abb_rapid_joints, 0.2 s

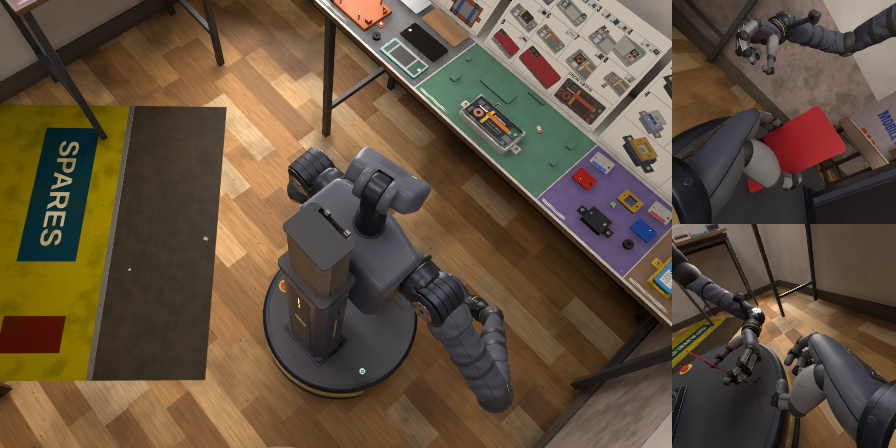R joints -5 56 -42 99 120 -48 -44, 246 -160 379, -55 57 -61, 71 71 3, 13, tips 17 27 106, 18 66 108, 6 43 74, -10 40 65, -21 39 59. L joints 7 22 -64 73 118 -66 -34, 129 -44 353, -91 -40 -8, -41 91 5, 65, tips 15 -5 124, 24 -88 125, 6 -82 125, -10 -43 56, -22 -41 51. Torso joints 354. Base. Camera -400 -315 2164, 29 27 -92, 74 -67 4
T_ROB_R: MoveAbsJ [-4.7,55.6,-41.7,98.6,119.7,-48.0,-43.9], vmax, fine, tool0;
T_ROB_R: g_MoveTo 12.6;
T_ROB_R: Set_thumb [17.2,27.2,106.1];
T_ROB_R: Set_index [17.5,66.4,107.9];
T_ROB_R: Set_middle [6.1,43.3,74.1];
T_ROB_R: Set_ring [-9.5,40.1,65.4];
T_ROB_R: Set_little [-21.5,38.7,59.2];
T_ROB_L: MoveAbsJ [6.7,21.8,-64.0,72.5,118.3,-65.6,-34.1], vmax, fine, tool0;
T_ROB_L: g_MoveTo 64.9;
T_ROB_L: Set_thumb [14.8,-5.5,124.2];
T_ROB_L: Set_index [24.1,-88.5,125.4];
T_ROB_L: Set_middle [6.1,-82.2,124.9];
T_ROB_L: Set_ring [-10.4,-42.6,55.7];
T_ROB_L: Set_little [-22.0,-41.5,50.8];
Set_torso [354.0];
Set_base [0.0,0.0,0.0];

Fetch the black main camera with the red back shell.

T_ROB_R: MoveAbsJ [7.2,49.1,-47.1,90.0,110.5,-57.5,-44.5], vmax, fine, tool0;
T_ROB_R: g_MoveTo 13.1;
T_ROB_R: Set_thumb [17.1,27.2,106.1];
T_ROB_R: Set_index [17.0,66.6,107.8];
T_ROB_R: Set_middle [5.8,43.6,73.5];
T_ROB_R: Set_ring [-9.5,40.2,65.2];
T_ROB_R: Set_little [-21.0,38.8,58.6];
T_ROB_L: MoveAbsJ [6.9,24.3,-66.5,80.3,111.4,-58.2,-29.1], vmax, fine, tool0;
T_ROB_L: g_MoveTo 49.8;
T_ROB_L: Set_thumb [15.8,-15.0,124.2];
T_ROB_L: Set_index [23.0,-81.4,125.4];
T_ROB_L: Set_middle [6.1,-82.1,124.9];
T_ROB_L: Set_ring [-10.6,-42.9,55.5];
T_ROB_L: Set_little [-21.6,-41.4,50.7];
Set_base [0.1,0.0,0.0];
